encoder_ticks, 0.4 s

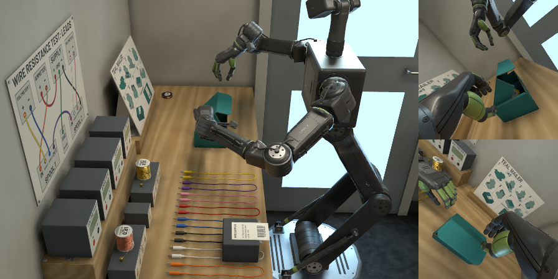R joints 81 40 -55 127 62 -108 67, 430 -130 270, 4 -1 -100, 100 9 4, 16, tips 15 31 124, 21 63 125, 4 62 125, -13 63 122, -27 65 109. L joints 60 42 -62 89 129 -50 -68, 496 49 150, 6 -57 -82, -5 82 -57, 34, tips 15 -22 124, 21 -71 125, 4 -72 125, -13 -72 122, -28 -74 109. Torso joints 451. Base. Camera 449 1630 1051, 2 -85 -53, -100 -3 0
2972,2501,1428,3497,2755,821,2805,16,15,31,124,21,63,125,4,62,125,-13,63,122,-27,65,109,2726,2530,1338,3059,3518,1476,1277,34,15,-22,124,21,-71,125,4,-72,125,-13,-72,122,-28,-74,109,451,0,0,2048

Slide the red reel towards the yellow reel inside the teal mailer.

2972,2501,1427,3498,2754,821,2806,15,15,31,124,21,63,125,4,62,125,-13,62,122,-27,65,109,2573,2532,1436,3145,3619,1528,1183,34,15,-23,124,21,-71,125,5,-72,125,-12,-72,121,-28,-75,109,451,0,0,2048
